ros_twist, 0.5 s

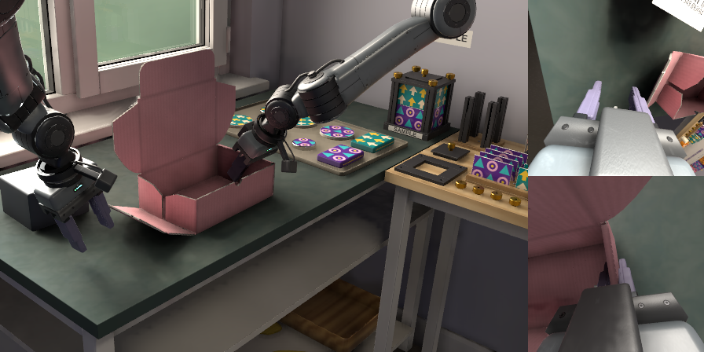R 243 -112 776, 56 1 -83, 2 -100 0, 13. L 213 285 798, 1 -34 -94, 3 -94 34, 52. Base. Camera -605 844 1330, 58 -71 -40, -76 -64 4

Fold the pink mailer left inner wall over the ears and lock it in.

right_twist: {linear: {x: 0.000, y: 0.000, z: 0.000}, angular: {x: 0.00, y: 0.00, z: 0.00}}
right_gripper: {position: 0.007}
left_twist: {linear: {x: 0.001, y: -0.018, z: -0.012}, angular: {x: 0.02, y: -0.01, z: -0.01}}
left_gripper: {position: 0.052}
cmd_vel: {linear: {x: 0.000, y: 0.000}, angular: {z: 0.000}}
